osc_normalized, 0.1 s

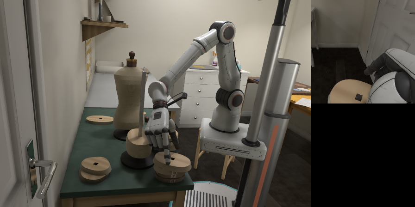R 302 418 113, -41 12 -90, 14 99 6, 90, tips 21 -10 177, 21 140 179, 9 62 105, -14 57 94, -30 56 84. Base. Camera 232 1267 608, 17 -93 -32, -97 -21 8

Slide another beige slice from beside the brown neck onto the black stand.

[-0.004, -0.001, -0.037, 0.000, 0.000, 0.000, -0.28, 0.000, 0.022, 0.000, 0.000, -0.026, 0.000, 0.000, 0.000, 0.000, 0.000, 0.000, 0.000, 0.000, 0.000, 0.000, 0.000, 0.000, 0.000]
